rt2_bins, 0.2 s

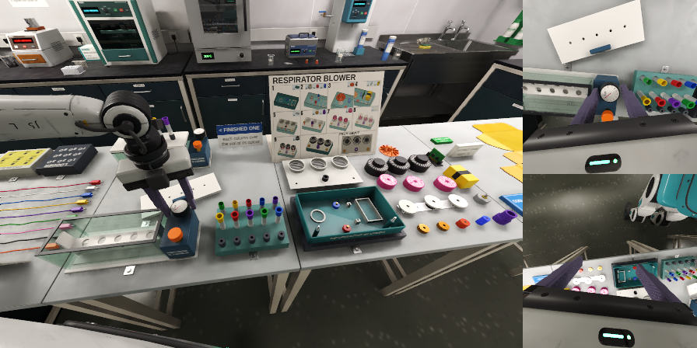R 320 -380 367, 0 0 -100, 0 100 0, 128. L 386 265 112, 0 -1 -100, 49 -87 0, 52. Base. Head 9 46. Camera 150 13 516, 69 11 -71, 16 -99 0

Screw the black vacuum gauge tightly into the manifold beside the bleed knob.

0 128 128 128 128 128 128 0 128 128 128 130 128 212 150 128 128 128 128 128
